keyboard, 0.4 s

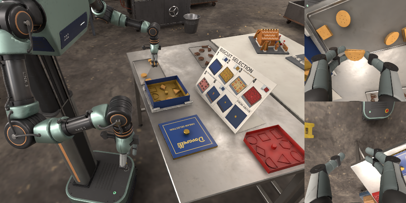R -107 636 429, 0 100 0, 18 0 98, 50, tips 0 -34 145, 12 33 146, -12 33 146. L -7 733 1264, 0 100 0, 9 0 100, 41, tips 0 29 145, 12 -31 147, -12 -27 146. Base. Camera 822, -2 65 76, 100 4 0

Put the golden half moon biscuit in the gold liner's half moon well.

R> x1 L> a2 r14 s90 q7 x15
